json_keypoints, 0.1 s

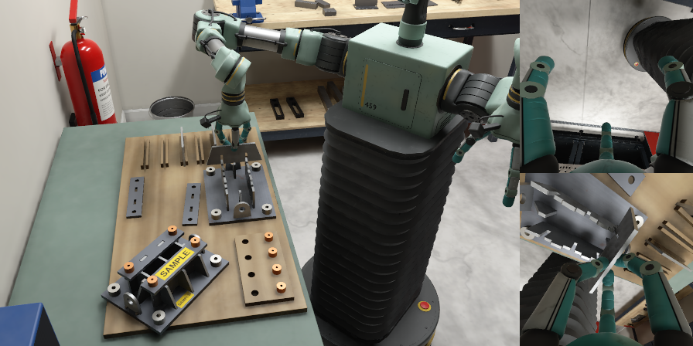R 392 -294 998, -3 -7 -100, -64 -76 7, 11, tips 0 -5 146, 14 11 147, -14 11 147. L 334 360 1186, 0 0 -100, 0 -100 0, 142, tips 0 82 147, 71 -41 147, -71 -41 147. Base. Camera 1208 510 1753, -61 -53 -60, -65 76 -1
{"right": {"points": [395.8, -286.0, 1117.6, 401.6, -282.2, 996.8, 381.8, -305.6, 999.0], "thumb": [0.0, -4.6, 145.9], "index": [13.6, 11.2, 147.4], "middle": [-13.7, 11.3, 147.1]}, "left": {"points": [333.9, 360.1, 1306.2, 333.8, 279.1, 1186.2, 333.6, 441.2, 1186.3], "thumb": [0.0, 82.0, 146.6], "index": [71.1, -41.1, 146.5], "middle": [-71.1, -41.0, 146.5]}, "base": [0.0, 0.0, 0.000]}

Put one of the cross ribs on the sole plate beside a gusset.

{"right": {"points": [395.1, -285.8, 1114.4, 400.7, -282.7, 993.7, 382.1, -304.7, 995.8], "thumb": [0.0, 15.3, 132.9], "index": [9.8, -4.9, 141.8], "middle": [-9.9, -3.9, 141.5]}, "left": {"points": [333.5, 360.0, 1306.3, 333.4, 279.1, 1186.3, 333.3, 441.2, 1186.4]}}
